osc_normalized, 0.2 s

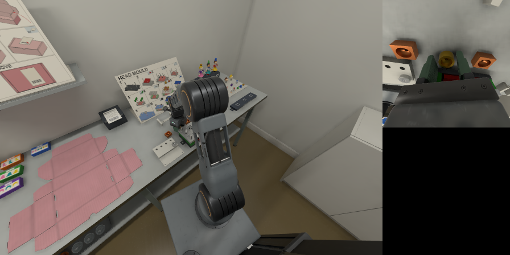R 498 -33 23, 0 0 -100, 59 -81 0, 42. Base. Head -27 49. Camera 9 131 611, 58 -30 -76, -45 -89 0

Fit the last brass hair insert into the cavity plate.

[0.000, 0.000, -0.002, -0.006, 0.003, 0.000, 0.95, 0.000, 0.000, 0.000, 0.000, 0.000]
